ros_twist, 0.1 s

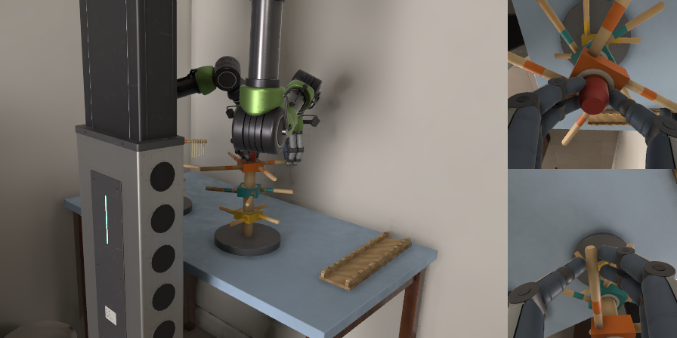R 407 -45 245, 0 0 -100, -47 -88 0, 13, tips 0 -15 145, 12 14 146, -12 15 146. L 281 2 274, -3 -13 -99, 100 -9 -2, 22, tips 0 23 145, 12 -16 146, -12 -17 146. Base. Camera -688 -888 582, 72 65 -26, 68 -74 4

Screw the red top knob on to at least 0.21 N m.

right_twist: {linear: {x: 0.000, y: 0.000, z: 0.000}, angular: {x: 0.00, y: 0.00, z: 0.00}}
right_gripper: {position: 0.013}
right_thumb: {thumb_x: 0.000, thumb_y: 0.000, thumb_z: 0.000}
right_index: {index_x: 0.000, index_y: 0.000, index_z: 0.000}
right_middle: {middle_x: 0.000, middle_y: 0.000, middle_z: 0.000}
left_twist: {linear: {x: 0.000, y: 0.000, z: 0.000}, angular: {x: -0.01, y: 0.00, z: -0.90}}
left_gripper: {position: 0.007}
left_thumb: {thumb_x: 0.000, thumb_y: 0.049, thumb_z: 0.015}
left_index: {index_x: 0.000, index_y: -0.031, index_z: 0.010}
left_middle: {middle_x: 0.000, middle_y: -0.042, middle_z: 0.012}
cmd_vel: {linear: {x: 0.000, y: 0.000}, angular: {z: 0.00}}
